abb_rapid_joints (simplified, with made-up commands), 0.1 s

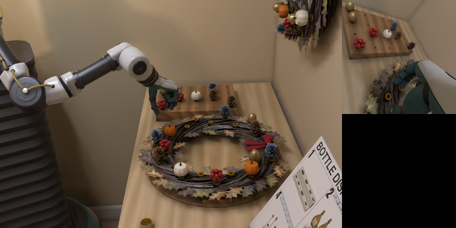R joints 15 42 94 52 -72 -15, 501 -423 100, 0 0 -100, 95 31 0, 39, tips 15 20 124, 24 73 125, 6 74 125, -10 40 66, -21 39 59. Torso joints 416. Base. Camera 91 -1549 721, 32 82 -47, 92 -39 -6
MoveAbsJ [14.8,41.5,94.3,51.7,-71.6,-15.2], v10, fine, tool0;
g_MoveTo 38.5;
Set_thumb [14.8,19.8,124.1];
Set_index [24.0,73.1,125.3];
Set_middle [6.5,73.5,125.3];
Set_ring [-9.8,40.3,65.6];
Set_little [-21.3,39.2,59.1];
Set_torso [415.6];
Set_base [0.0,0.0,0.0];

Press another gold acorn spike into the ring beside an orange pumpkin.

MoveAbsJ [20.2,30.5,94.1,43.2,-78.1,-18.6], v500, fine, tool0;
g_MoveTo 38.4;
Set_thumb [14.9,19.2,124.0];
Set_index [24.0,73.0,125.3];
Set_middle [6.5,73.4,125.3];
Set_ring [-10.0,40.5,65.2];
Set_little [-20.9,39.2,59.0];
Set_base [-0.1,0.1,0.0];
